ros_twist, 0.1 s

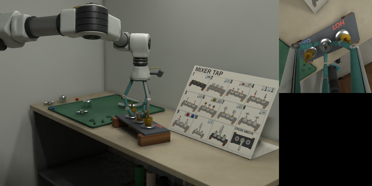R 359 -625 85, 0 0 -100, -99 17 0, 45, tips 0 -29 199, 25 14 199, -25 14 200. Base. Camera -1182 -1190 571, 91 34 -24, 35 -94 1

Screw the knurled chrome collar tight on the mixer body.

twist: {linear: {x: 0.000, y: 0.000, z: 0.000}, angular: {x: 0.00, y: 0.00, z: 0.00}}
gripper: {position: 0.041}
thumb: {thumb_x: 0.000, thumb_y: 0.029, thumb_z: 0.000}
index: {index_x: -0.021, index_y: -0.011, index_z: 0.011}
middle: {middle_x: 0.029, middle_y: -0.020, middle_z: -0.001}
cmd_vel: {linear: {x: 0.000, y: 0.000}, angular: {z: 0.00}}
